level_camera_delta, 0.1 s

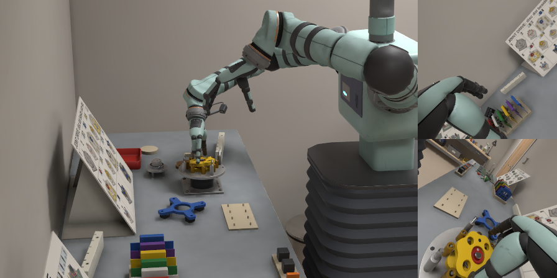R -21 759 1952, 12 98 -13, -22 -10 -97, 58, tips 13 -9 104, 13 87 105, 6 36 63. L 48 455 1463, 0 100 0, 99 0 11, 81, tips 13 10 103, 18 -89 104, 3 -90 105. Base. Camera 859, 0 34 94, 100 0 0

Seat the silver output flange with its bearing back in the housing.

R501508499500500500500t500500501i500502499m500500500 L500500500500500500500 B500500500
